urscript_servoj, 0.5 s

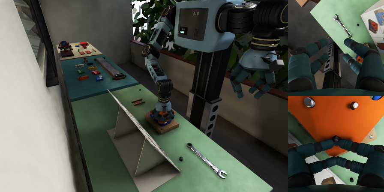R joints 41 -5 -88 67 -138 77 107, 334 93 58, 0 0 -100, -86 51 0, 6, tips 19 -11 109, 19 12 109, -19 5 107, -19 -4 107. L joints 74 121 -72 136 -81 87 -21, 261 429 382, 0 0 -100, 79 -61 0, 30, tips 19 23 131, 19 -23 131, -19 -23 131, -19 23 131. Torso joints 933. Base. Camera 746 645 620, -41 -76 -50, -88 48 -2
servoj([0.7121, -0.0793, -1.5421, 1.1685, -2.4079, 1.3458, 1.8694]) # right
rq_move(240) # right
set_thumb([0.019, -0.011, 0.109]) # right
set_index([0.019, 0.012, 0.109]) # right
set_middle([-0.019, 0.005, 0.107]) # right
set_ring([-0.019, -0.004, 0.107]) # right
servoj([1.2969, 2.1102, -1.2518, 2.3726, -1.4187, 1.5261, -0.3719]) # left
rq_move(186) # left
set_thumb([0.019, 0.023, 0.131]) # left
set_index([0.019, -0.023, 0.131]) # left
set_middle([-0.019, -0.023, 0.131]) # left
set_ring([-0.019, 0.023, 0.131]) # left
set_torso([0.933])
set_base([0.000, 0.000, 0.0000])

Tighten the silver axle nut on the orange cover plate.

servoj([0.6762, -0.0783, -1.4823, 1.1595, -2.4537, 1.3589, 2.1348]) # right
rq_move(255) # right
set_thumb([0.019, 0.005, 0.094]) # right
set_index([0.019, -0.011, 0.084]) # right
set_middle([-0.019, -0.014, 0.086]) # right
set_ring([-0.019, 0.015, 0.087]) # right
servoj([1.2964, 2.1094, -1.2528, 2.3697, -1.4189, 1.5255, -0.3743]) # left
rq_move(187) # left
set_ring([-0.019, 0.022, 0.131]) # left
set_base([0.000, 0.000, -0.0003])
